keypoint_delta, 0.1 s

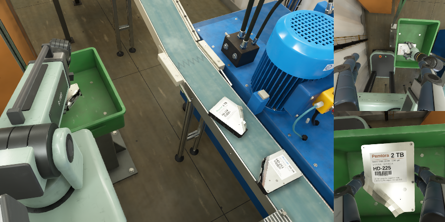R -378 820 606, -25 96 -12, -45 0 89, 95, tips 0 -56 146, 12 56 147, -12 56 147. L -530 458 598, 0 100 0, 89 0 45, 126, tips 0 75 145, 12 -74 147, -12 -74 147. Camera 1523, 4 82 57, 100 -5 0

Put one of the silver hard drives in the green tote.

R500543500494500514507500487t500537496i500471499m500470499 L500500500
